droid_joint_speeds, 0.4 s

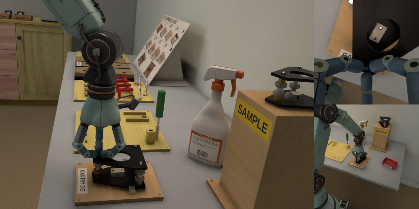R joints 26 14 114 7 42 73, 368 -187 70, 0 0 -100, -24 -97 0, 11, tips 0 -13 133, 12 7 133, -12 7 133. Torso joints 156. Base. Camera 204 -803 440, 41 84 -34, 91 -40 10

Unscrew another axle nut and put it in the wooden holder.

[0.01, 0.00, 0.00, 0.02, 0.00, 2.01, 0.96, 0.000, 0.013, -0.001, -0.013, -0.004, 0.000, 0.013, -0.008, 0.000, 0.000, 0.000, 0.000, 0.000]
